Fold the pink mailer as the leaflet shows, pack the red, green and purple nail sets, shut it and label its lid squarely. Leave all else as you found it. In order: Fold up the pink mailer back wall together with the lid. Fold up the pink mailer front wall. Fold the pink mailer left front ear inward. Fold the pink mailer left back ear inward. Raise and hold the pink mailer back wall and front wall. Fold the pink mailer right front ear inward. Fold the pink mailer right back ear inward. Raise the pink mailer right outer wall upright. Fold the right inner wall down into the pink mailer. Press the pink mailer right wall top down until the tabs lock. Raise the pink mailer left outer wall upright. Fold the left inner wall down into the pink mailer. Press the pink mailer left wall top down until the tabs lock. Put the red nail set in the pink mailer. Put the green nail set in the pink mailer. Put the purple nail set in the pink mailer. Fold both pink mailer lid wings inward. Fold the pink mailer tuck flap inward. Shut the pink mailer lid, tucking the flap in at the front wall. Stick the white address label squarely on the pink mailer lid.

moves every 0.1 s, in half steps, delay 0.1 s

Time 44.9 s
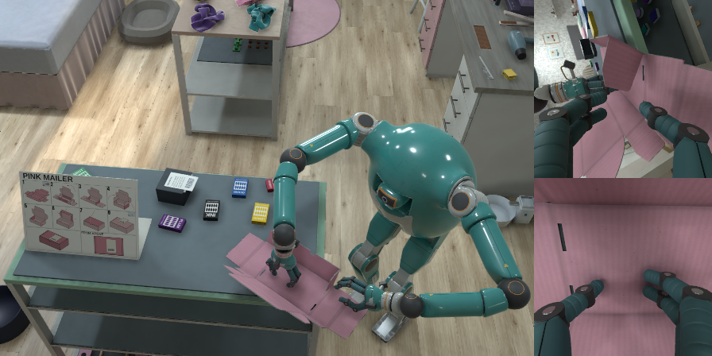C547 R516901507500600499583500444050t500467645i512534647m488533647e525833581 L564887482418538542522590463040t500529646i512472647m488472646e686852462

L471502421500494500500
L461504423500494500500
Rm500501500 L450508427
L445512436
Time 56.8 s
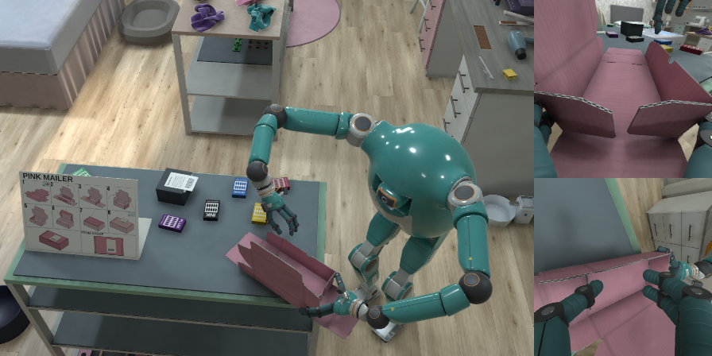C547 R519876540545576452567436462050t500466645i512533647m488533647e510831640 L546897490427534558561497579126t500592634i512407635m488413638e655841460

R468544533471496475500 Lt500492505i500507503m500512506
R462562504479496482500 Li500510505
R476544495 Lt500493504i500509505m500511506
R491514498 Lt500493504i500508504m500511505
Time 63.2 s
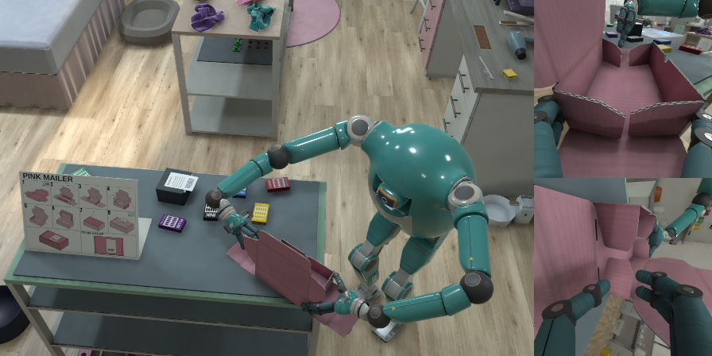C547 R493888531565541437538410480034t500474646i512525647m488525647e513861615 L546897491427534558561497579126t500588638i512425644m488423645e655841460

R444476573536500529500 L499502502502502501500
R436484555528502535500e491440511 L500502500506502505500
R441496547525500532500e497450500 L501500498511500512500
R458512533519500527500 L501500498512500516500
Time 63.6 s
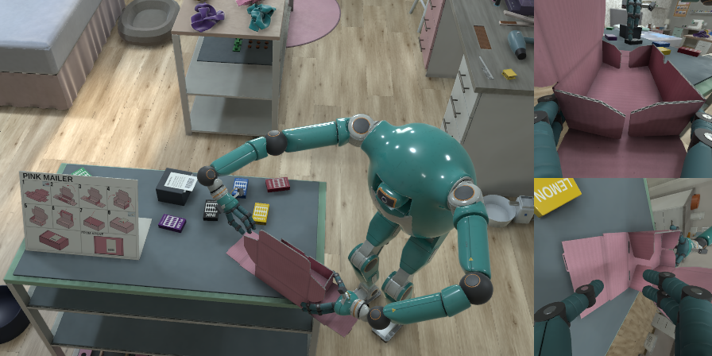C547 R482885547555569453555428458049t500466646i512533647m488533647e510848619 L546897491426531560562497579126t500587638i512425644m488423644e655842460

R476528519511502518500 L503498497512500516500
R489536509506502508500 L503498497512500516500
R493536505 L501496498512500516500
R497532500 L501498498512500516500
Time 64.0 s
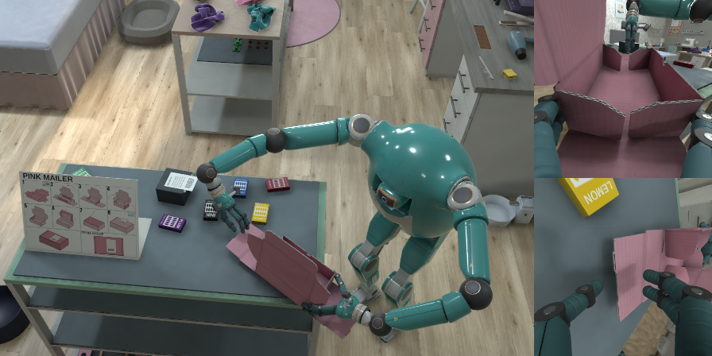C547 R477891551547578458562437452050t500466646i512533647m488533647e510845620 L547896490423516562562497578126t500587638i512425645m488423644e658850461

R500526500 L501498498512500516500
L501498498509500511500
R500504500
hold
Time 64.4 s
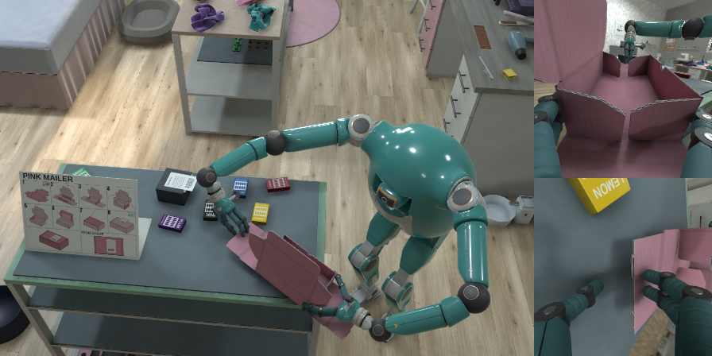C547 R477895551547578458562437452050t500466646i512533647m488533647e510848620 L547896490422505562562497578126t500588638i512425645m488423644e658857462

hold
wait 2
L502500501
L503498503
hold
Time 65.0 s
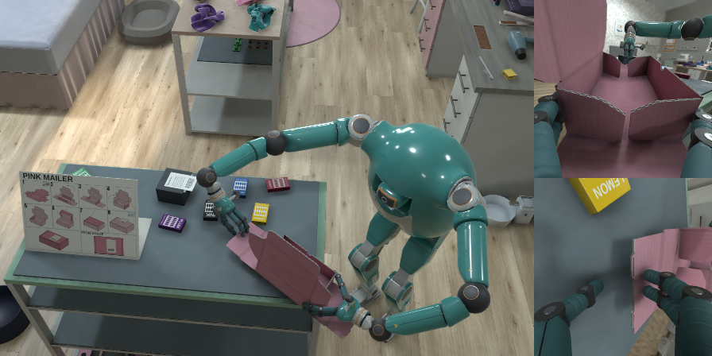C547 R477895551547578458562437452050t500466646i512533647m488533647e510848620 L547896490422505562562497578126t500588638i512425645m488423644e658857462

hold
hold
R504498498494502495500t500506500i500495500m500495500
R508496497488504489500
R511496496485504487500t500506500i500495500m500495500
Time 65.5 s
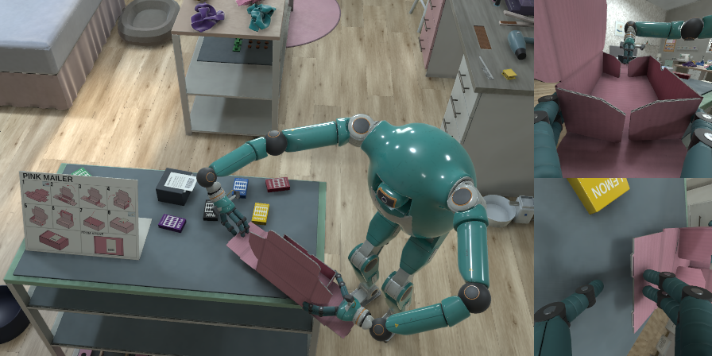C547 R477895551548576456560436453048t500467646i512533647m488532647e510848620 L547895490422505562562497578126t500588638i512425645m488423644e659857462

R511494496485504484500t500506500i500495500m500495500
R511496496485504484500t500506500i500495500m500495500
R511496494486504485500t500506500i500495500m500495500
R511496494486504485500t500506500i500495500m500495500
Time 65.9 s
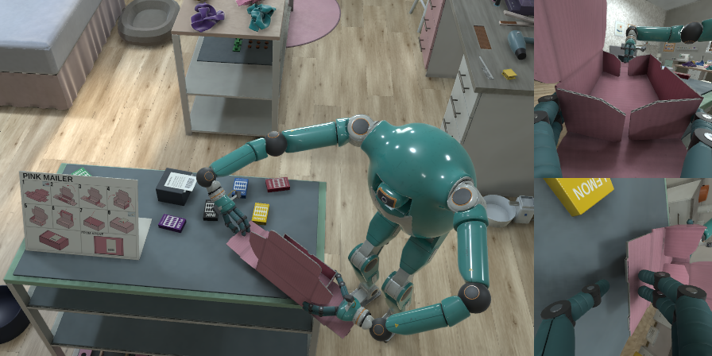C547 R479894550554565447551425459034t500475646i512526647m488526647e510852623 L547895490422505562562497578126t500588638i512425645m488423644e659857462

R512498495485504484500t500506500i500495500m500495500
R514500493485502484500t500506500i500495500m500495500
R515500489486502485500t500506500i500495500m500495500 Lm500508503
R517502486486502485500t500506500i500495500m500495500
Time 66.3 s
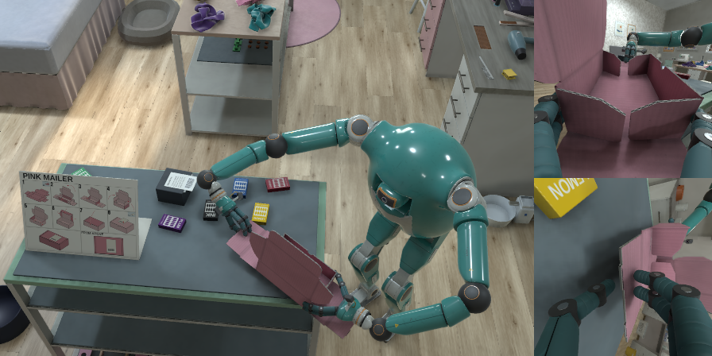C547 R482893549559553439541415466021t500482646i512521647m488520647e511856624 L547895490422505562562497578126t500588638i512425645m488423644e659857462

R520504486486502485500t500506500i500495500m500495500
R522504484486502485500t500506500i500495500m500495500e505520504
R520504483485502484500t500506500i500495500m500494500e506518502
R519504485486502483500t500506500i500495500m500494500e508524499
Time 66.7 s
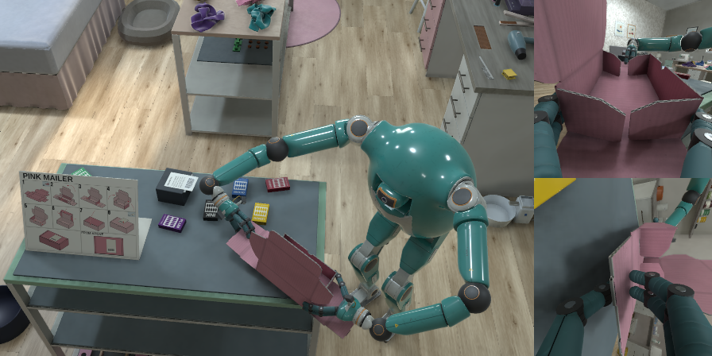C547 R487893545563539433531408475009t500489646i512515647m488515647e512861625 L547895490422505562562497578126t500588638i512425645m488423644e659857462

R517506486489502485500i500495500m500494500e508532499
R512502492492502491500t500502500i500494500m500499500e507520501
R505502497t500503498i500499499m500498499e504508501
Rt500515492i500492496m500490495
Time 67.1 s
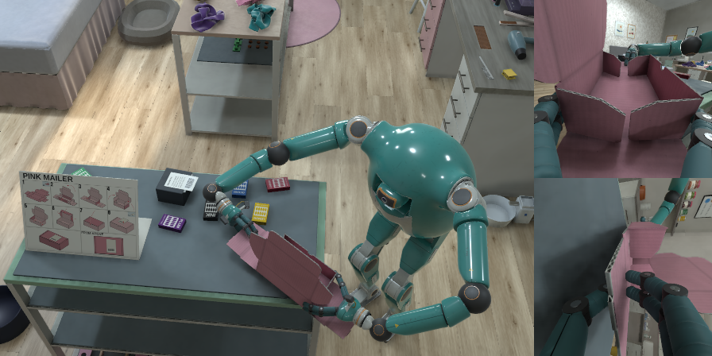C547 R490894542565527429521404482000t500493647i512510647m488510647e513866625 L547895490422505562562496578126t500588638i512425645m488423644e659857462

Rt500525485i500484492m500481491
R501500498502498501500t500531479i500477488m500476487 L499500502498500499500t500489506i500510504m500506503
R505498494511492509500 L497500503491500489500t500497502i500503502m500502501
R511496488521486518500t500529480m500476487 L496500505485500481500t500501499i500499500m500499499
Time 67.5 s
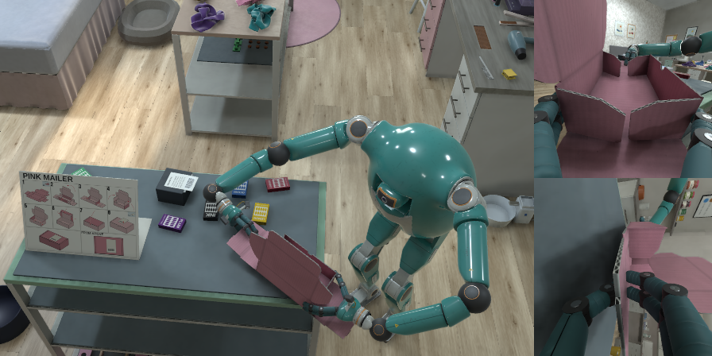C547 R490894542566527430521404482000t500496645i512510646m488510646e513866624 L547896490422506563562497578126t500588638i512425645m488423644e659857462

R515494486527484524500t500528481 L496500505483500477500t500502498i500499500m500498498
R516494485529484525500 L495502506481500476500t500503498i500498500m500497498
R519486485527488527500 L493502505480498474500t500502498i500498499m500495497
R523476483526494528500 L495502503481498476500t500507493i500484488m500487492
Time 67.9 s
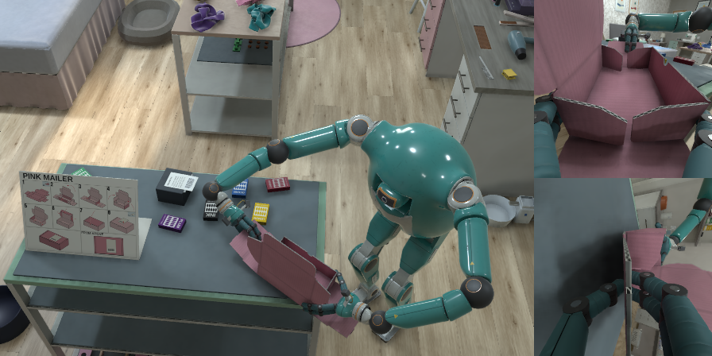C547 R492893540566549443538413469000t500496645i512510646m488509646e512859620 L547896491425525561562496578126t500592635i512420643m488421642e657846460

R526474483526498531500 L496502502486500485500i500483487m500489493e482454503
R526474480526498531500e493452505 L497502500494500495500i500485488
R527478478525498530500e494450495 Li500492492m500496497
R528478477525500530500e498454487 Lt500497503i500502501m500504503
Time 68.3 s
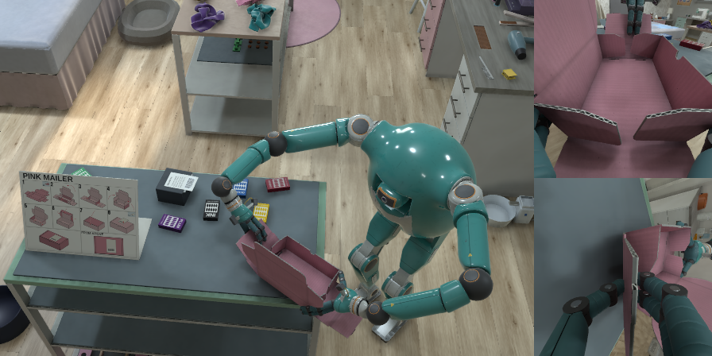C547 R497889537554572456556430455000t500496645i512510646m488509646e510850622 L546897491428539558562497579126t500600627i512407634m488410636e654837461

R530484478526500531500 Lt500495504i500502501
R530486478523500528500 Lt500494505i500501501
R520494486515500516500i500476487m500477488 Lm500503502
R507500495506500505500 Lt500495504i500503502m500502501
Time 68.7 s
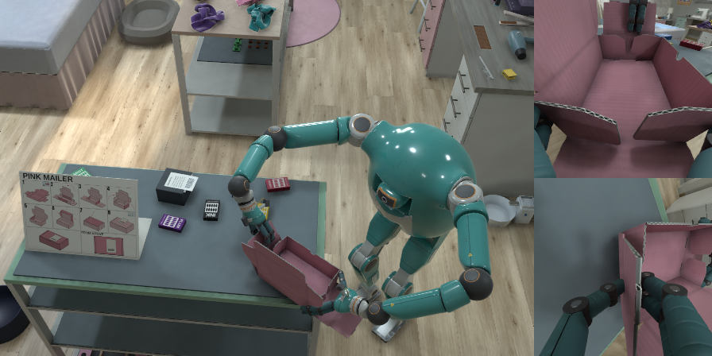C547 R502885532536589470569453445000t500496645i512510646m488509646e510841618 L547897491428539558562497579126t500599628i512409635m488413638e654837461

Lt500496503
L497500500
R501502498
Rt500522487i500482491m500482492
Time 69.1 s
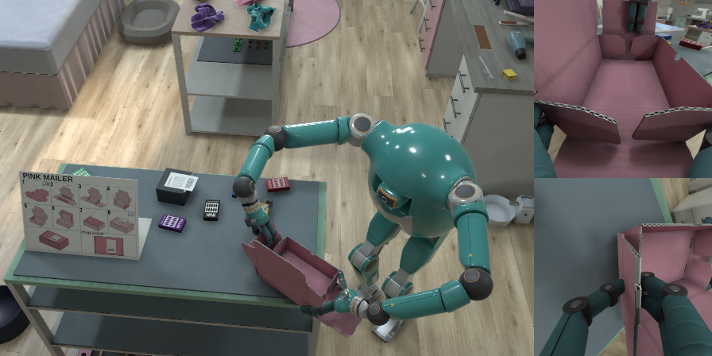C547 R503885532533590472570457444000t500496645i512510646m488509646e510840617 L547897491428539558562497579126t500597629i512409635m488414639e654837461

R506502500503500500500t500508497i500493498m500494498
R510502501t500499500i500501500m500501500
R513500498t500498500i500502500m500502500
R511498494t500497499i500503499m500503499 Lm500501500
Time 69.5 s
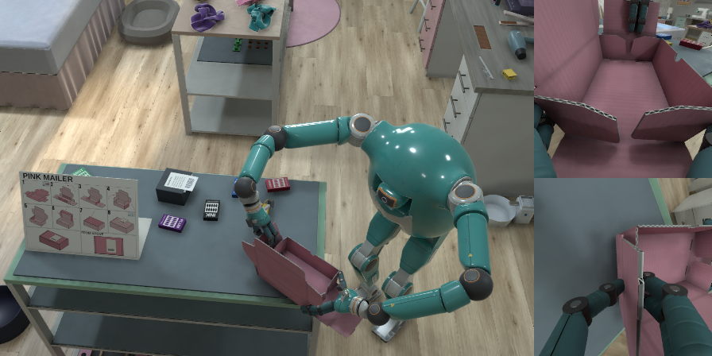C547 R504885532533590473571457443000t500494646i512511647m488511646e510840617 L547897491428539558562497579126t500597630i512410636m488415639e654837461

R511496491498500499500t500497499i500504499m500504499
R511496491497500497500t500484500i500511500m500512501
R511498491495500493500t500473499i500519500m500519501
R509498492492500491500t500466498i500525500m500525501
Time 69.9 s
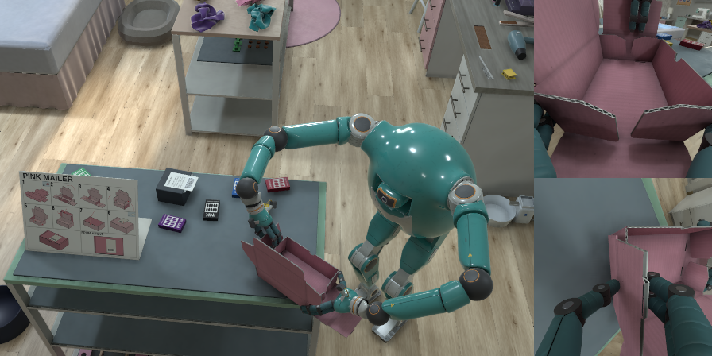C547 R506884530534590472570456444017t500484645i512518646m488518646e510840617 L546897491428539558562497579126t500596630i512410636m488415639e654837461

R508498494489500488500t500460495i500528500m500528500
R507498495489500485500t500460493i500527500m500528500
R507498492489500485500t500469494i500517500m500518500
R507498492489500485500m500508499
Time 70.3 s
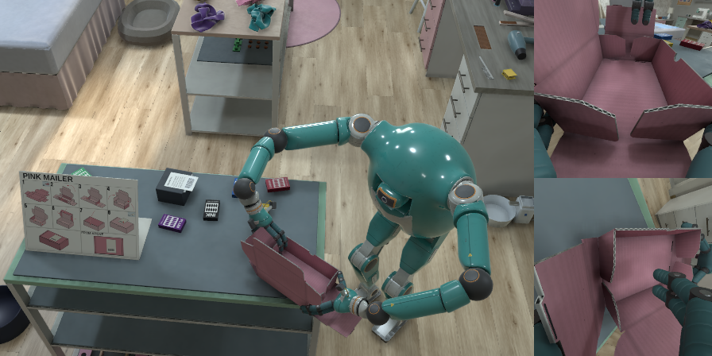C547 R508884529543584466565445448096t500437641i512550647m488550647e510843618 L546897491428539558562497579126t500596630i512410636m488415639e654837461

R507498495489500485500t500494499
R505498497488500487500t500501502 Lt500499501
R505496494486500485500t500506504 Li500502502
R504498495486500483500t500509505
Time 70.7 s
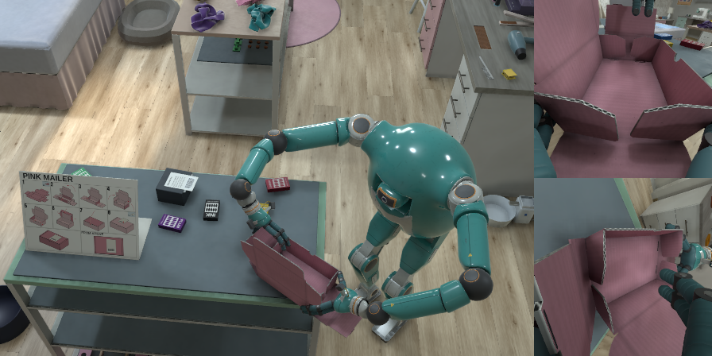C547 R510882527551575459559434453110t500427640i512554647m488554646e510847619 L546897491428539558562497579126t500596630i512410636m488415639e654837461

R504498495485500481500t500511504
R503496497485500481500t500511503e501518508 Lt500498502i500503502m500501501
R501494498485500481500t500512503
R499496502485500481500t500511503
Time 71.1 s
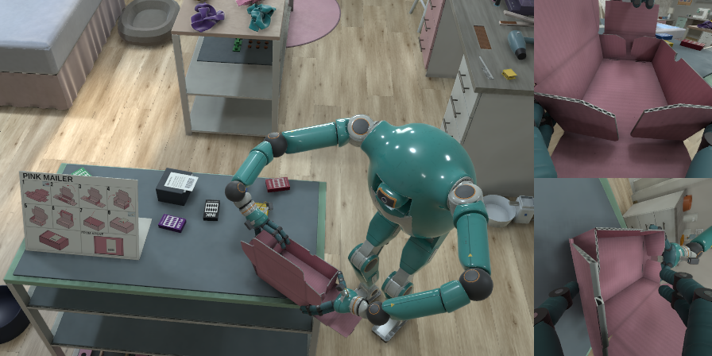C547 R511882526561562451549422461099t500438644i512554647m488554646e510851621 L546897491428539558561497579126t500597630i512410636m488415639e654837461

R497496503483500480500t500510502 Lt500497502i500504502m500502501
R497496503483500480500t500508501
R497496503483500477500 Lm500502502
R496496505483500477500t500505500 Li500502501m500502502
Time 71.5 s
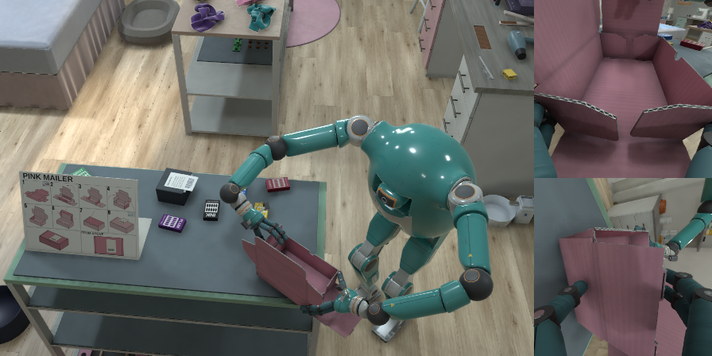C547 R510880527569547444536412471091t500446646i512554647m488554646e511857622 L546897491428539558561497579126t500596631i512412637m488416640e654837460

R493498505481500476500
R493498505480500474500t500503500 Lm500503501
R493498505477500475500t500501500
R495498506477498475500
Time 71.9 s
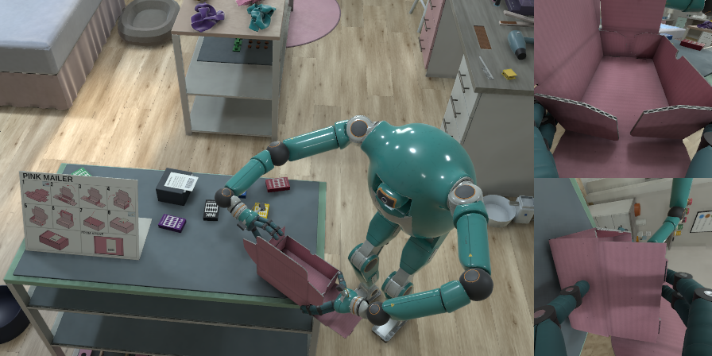C547 R508879528575525439520403484089t500447646i512554647m488554646e513863621 L547897491428539558561497579126t500596631i512412637m488416640e654837460

R495500506480498474500t500501500e520542477
R493500505480500474500e522544472
R492502506478500473500t500502500
R495502506478498473500
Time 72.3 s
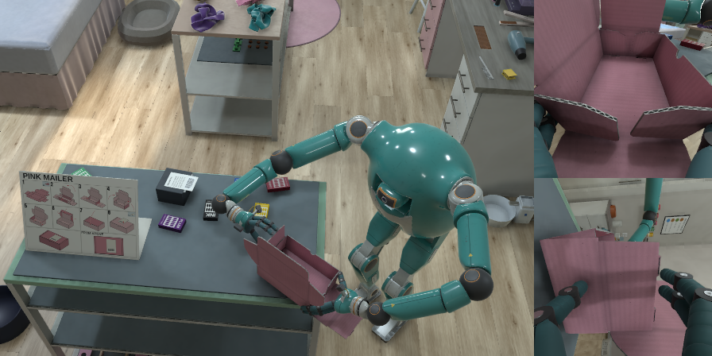C547 R506878530577502436502400499091t500446645i512554647m488554646e516871617 L547897491428539558561497579126t500596630i512412637m488417640e654837461

R500502503486498483500t500501500
R504500498
hold
Rt500500501
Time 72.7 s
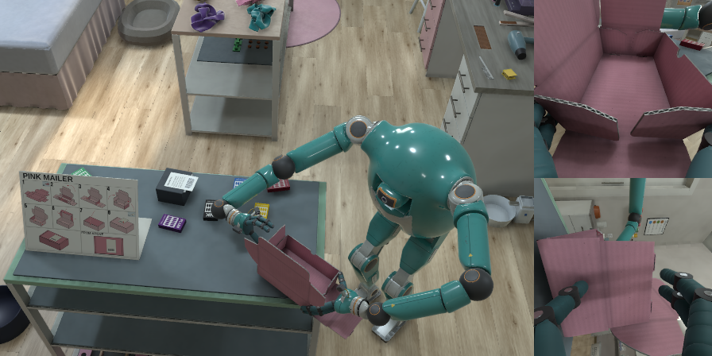C547 R505878531577490437492401506091t500446645i512554647m488554646e518875614 L547897491428539558561497579126t500596630i512411637m488417640e654837461

R505502497t500504500i500496500m500495500
R504516498500502500500t500512500i500488500m500487500
R504530498502504504500m500487500
R504526495506500508500i500488500m500488500
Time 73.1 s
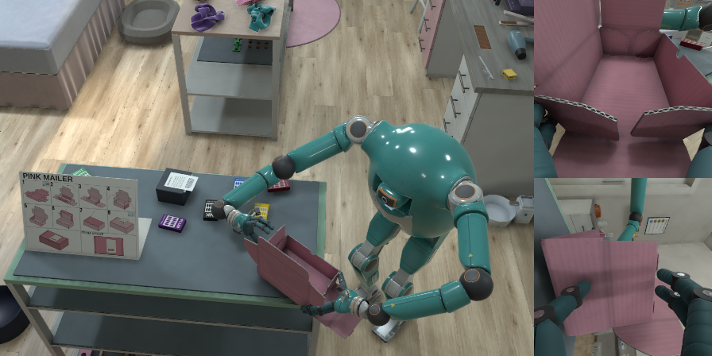C547 R505881531576491436493400506078t500452645i512548647m488546646e518875614 L547897491428539558562497579126t500596630i512411637m488417640e654837461

R507514492512496513500t500504500i500495500m500495500 Li500501501m500503502
R512506489518494521500t500503500i500495500m500496500
R513502488523494528500t500500501i500499500m500500501
R516502488529496536500t500509500i500487499m500488499
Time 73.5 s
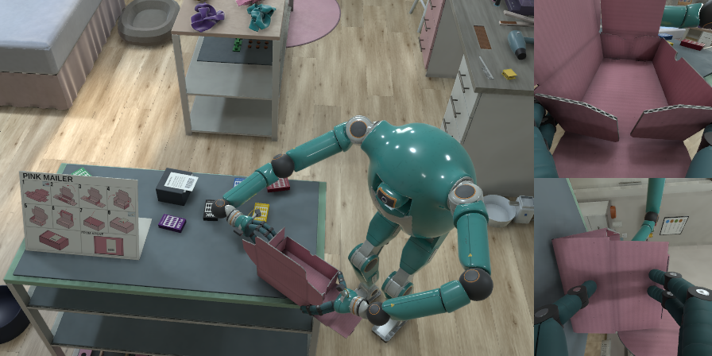C547 R506884530578507438506400496065t500458645i512540647m488539646e518874615 L547897491428539558561497579126t500596630i512411637m488417640e654837461

R519504485534500543500t500522496i500478496m500479496
R520506486537500546500t500530492i500475494m500475494
R520508486540500548500t500523494i500487497m500486497
R523510483540500551500t500508499i500500501m500500501
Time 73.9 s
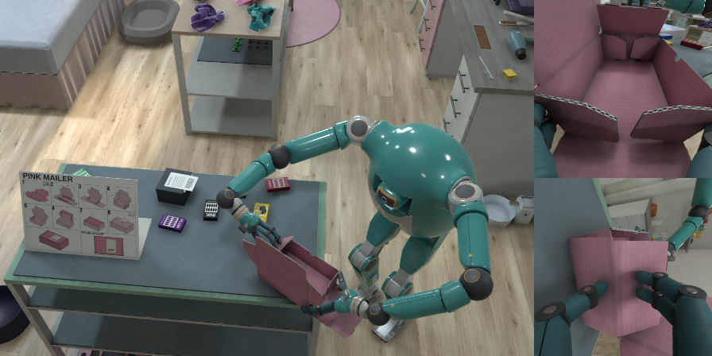C547 R509886528570546445536411471026t500477642i512520643m488521643e514866619 L547897491428539557561497579126t500596630i512411637m488417641e654837461

R523510483539500550500t500496502i500509503m500508503
R517508486525500532500t500495503i500499502m500497502
Rt500493503i500498502m500496502
hold
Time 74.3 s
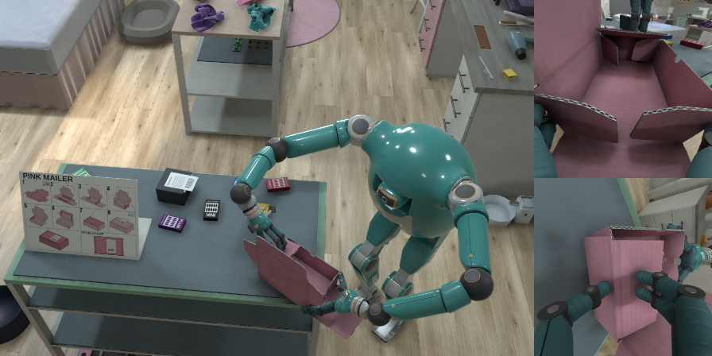C547 R511887526552574458558433454029t500477643i512522645m488522645e511855618 L547897491428539557562498579126t500597630i512411637m488416640e654837461

Rt500495502i500499500m500497500
Ri500501500m500499500
R503508497t500497501
Rt500497501m500501501 Li500501500m500504502
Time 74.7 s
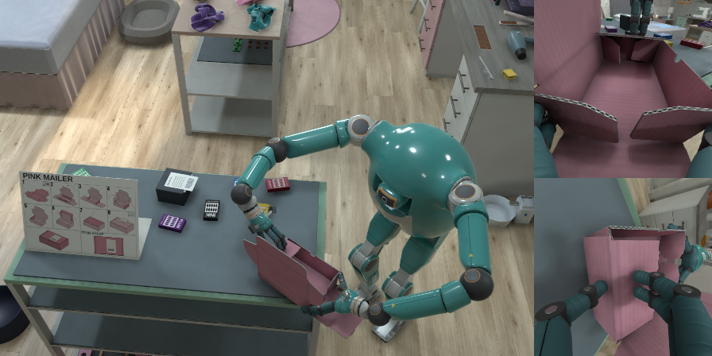C547 R512887526552574458558433454032t500472644i512521646m488520646e511855618 L547897491428539557562498579126t500597630i512411637m488416640e654837461

Ri500501501
Ri500501501
hold
Ri500501500
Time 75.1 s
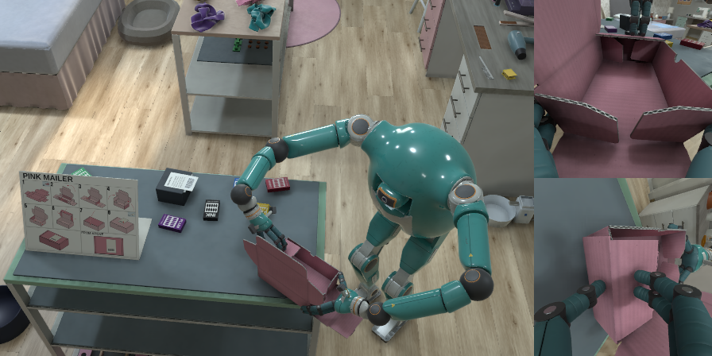C547 R512887526552574458558433454035t500469645i512522647m488521646e511855618 L547897491428539557562498579126t500597630i512411636m488416640e654837461

hold
Rt500499500
hold
R507512498509502514500
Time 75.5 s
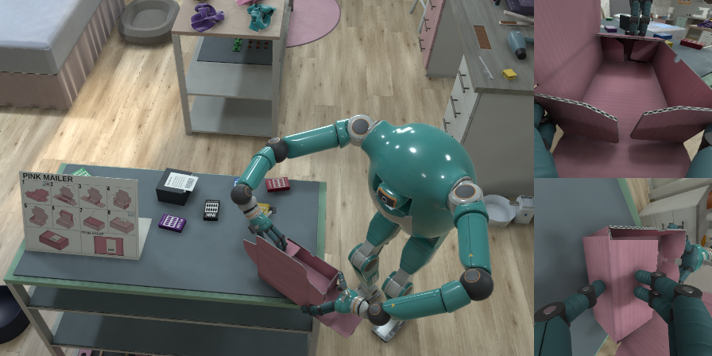C547 R512887526552574458558433454036t500469645i512523646m488521646e511855618 L547897491428539557562498579126t500597630i512411636m488416640e654837461

R510522498521506534500
R511526496529508549500i500501500m500501500e495460490
R511530496532506555500e498458477
R511532496529504552500e502468467
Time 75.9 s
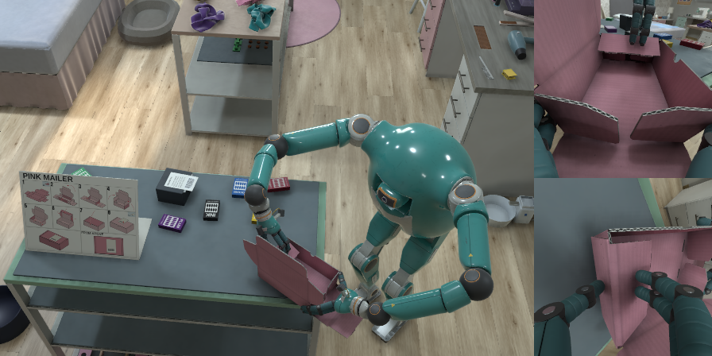C547 R513891525529590469571458444038t500468645i512524646m488523647e511851617 L547897491428539558562497579126t500596630i512411636m488417641e654837461

R508532497525506551500m500499500 Li500503502m500502501
R504524498518506537500i500499500 Lt500498502
Li500503502
R497506500502500504500m500499500 Li500502501
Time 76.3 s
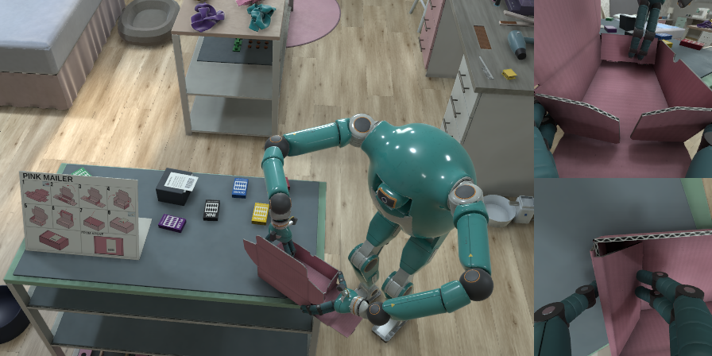C547 R514895525500598482577489437039t500468645i512525646m488523646e511845610 L547897491428539558562497579126t500597630i512413637m488417641e654837460

Rt500501500i500498500 Li500501501
Ri500499500
R494510500505502510500t500513497i500490497m500490497
R490520502511504523500t500525492i500481494m500481493 Lt500497502i500502502
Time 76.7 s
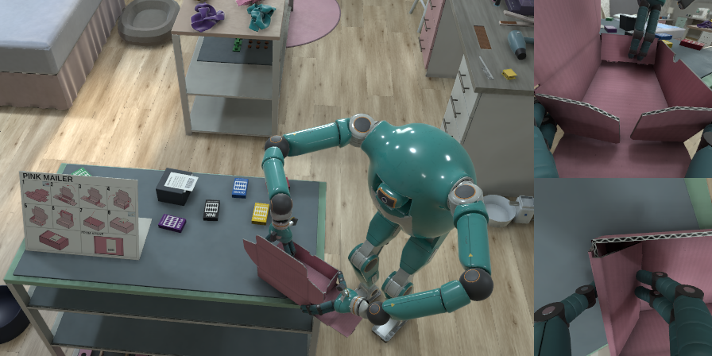C547 R514896525498598483577490437038t500468645i512524646m488522646e511845610 L547897491428539558562497579126t500597630i512412637m488417641e654837461

R489520504511502523500t500526491i500481493m500481493 Li500503502
R492512503t500523492i500482494m500482494
R493504502495498496500t500520493i500486495m500485495 Li500504502m500503501
R493500502488496484500t500519494i500486496m500485495
